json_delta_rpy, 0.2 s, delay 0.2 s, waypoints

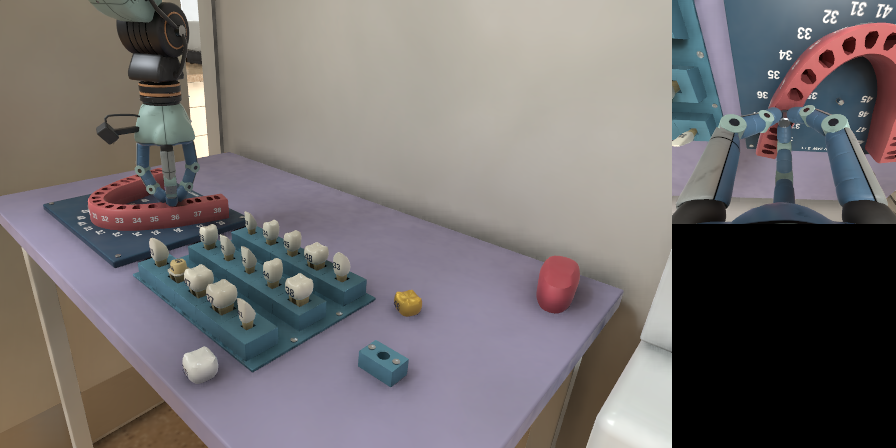R 445 177 62, 0 0 -100, 45 89 0, 9, tips 0 -12 146, 11 6 146, -11 7 146. Base. Camera 94 -510 335, 68 62 -40, 68 -73 4

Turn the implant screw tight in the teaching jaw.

{"arm": {"position": {"x": 0.0, "y": 0.2, "z": 1.1}, "rotation": {"roll": 0.0, "pitch": 0.0, "yaw": -27.0}, "grip": 0.00, "thumb": {"thumb_x": 0.0, "thumb_y": 15.9, "thumb_z": -8.3}, "index": {"index_x": -17.6, "index_y": -9.8, "index_z": -11.3}, "middle": {"middle_x": 18.5, "middle_y": -12.2, "middle_z": -12.4}}, "base": {"forward": -0.4, "left": -0.3, "turn_left": 0.0}}
